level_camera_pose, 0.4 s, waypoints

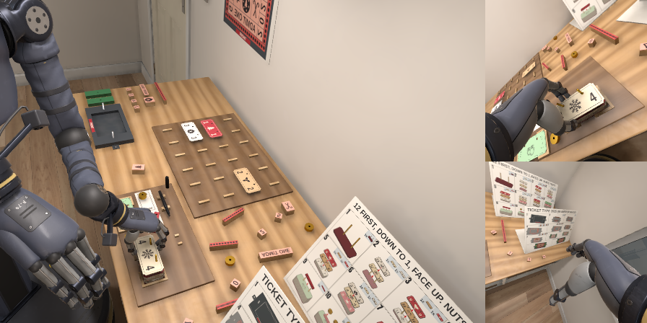R -201 475 314, 0 100 0, 92 0 -39, 96, tips 15 -12 123, 21 106 124, 4 106 125, -13 107 122, -28 104 102. L -170 828 623, 1 100 0, -92 1 -40, 47, tips 15 -14 124, 24 -77 125, 6 -77 125, -10 -43 56, -22 -42 51. Base. Camera 882, 6 64 77, 100 -10 0
R450619329500600500592500461096t500500500i500500500m500500500r500500500l500500500 L458707406501600500408501460047t500500500i500500500m500500500r500500500l500500500 B500500500

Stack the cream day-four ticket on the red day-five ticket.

L457709406501600501409501459033t501487499i499507499m499505499 B500500499
